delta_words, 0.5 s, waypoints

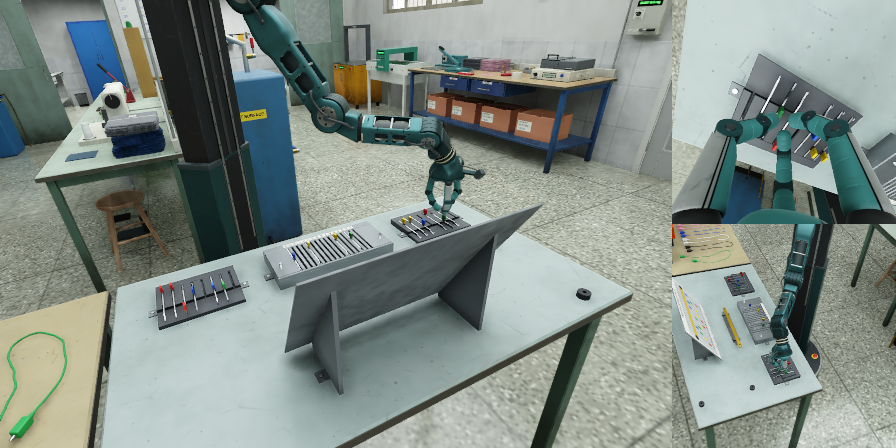R 289 491 970, -1 100 0, -91 -1 -42, 15, tips 0 -16 153, 13 8 152, -14 8 153. Base. Camera 1375, -3 48 88, 100 6 0

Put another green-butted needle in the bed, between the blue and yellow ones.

R right 3 down 25 away 1 ccw 1 close 1t500500500i500499500m500500500 B500500500
